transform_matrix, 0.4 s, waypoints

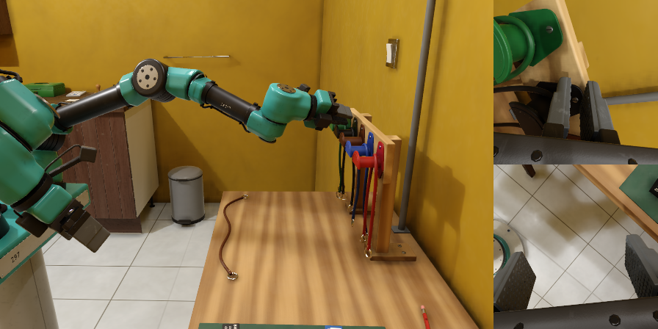R 483 -394 194, 45 34 -83, 77 -61 17, 94. L 984 93 296, 90 35 -25, 40 -46 79, 14. Camera 816 -945 514, -9 94 -33, 100 9 -1
right matrix: 0.446 0.775 0.448 0.483 0.716 -0.609 0.340 -0.394 0.537 0.169 -0.827 0.194; gripper: 0.094
left matrix: -0.158 0.398 0.904 0.984 0.819 -0.458 0.345 0.093 0.551 0.795 -0.254 0.296; gripper: 0.014

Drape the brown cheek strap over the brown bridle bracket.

right matrix: 0.446 0.775 0.448 0.508 0.716 -0.609 0.340 -0.345 0.537 0.169 -0.827 0.181; gripper: 0.044
left matrix: -0.106 0.417 0.903 0.983 0.749 -0.563 0.348 0.092 0.653 0.714 -0.252 0.309
